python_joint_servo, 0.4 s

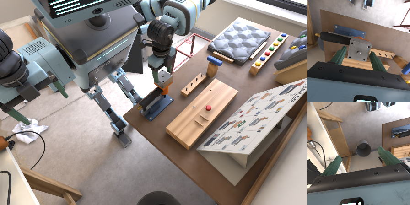R joints 38 132 24 112 -39 97 -147, 340 -344 363, 0 0 -100, 0 100 0, 110. L joints 146 29 -95 118 112 -86 87, 393 80 184, -1 -1 -100, 0 100 -1, 70. Torso joints 345. Base. Camera 787 -312 768, -45 37 -82, 71 69 -8
right.servo_j([0.662, 2.303, 0.422, 1.962, -0.685, 1.692, -2.569])
right.gripper.move(0.110)
left.servo_j([2.541, 0.506, -1.653, 2.064, 1.961, -1.503, 1.526])
left.gripper.move(0.070)
torso.move(0.345)
base.move(0.000, 0.000, 0.000)

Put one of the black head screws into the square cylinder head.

right.servo_j([0.661, 2.304, 0.422, 1.963, -0.685, 1.691, -2.569])
left.servo_j([2.588, 0.596, -1.632, 2.006, 2.012, -1.591, 1.405])
left.gripper.move(0.021)
